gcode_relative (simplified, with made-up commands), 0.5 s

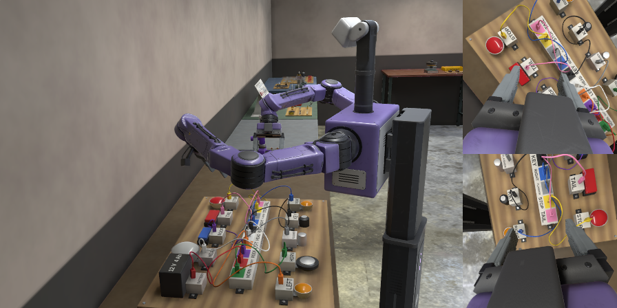R 413 -4 239, -18 50 -85, 94 34 0, 91. L 490 240 239, -22 -49 -84, -91 41 0, 72. Base. Camera -319 1486 749, 50 -82 -29, -86 -51 -4

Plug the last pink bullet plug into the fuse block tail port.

T1 G91 G1 X-0.3 Y-0.6 Z0.9 A0.1 B-0.1 C0.0 S94.0
T2 G91 G1 X-0.3 Y-0.1 Z0.9 A0.1 B-0.1 C0.1 S94.0
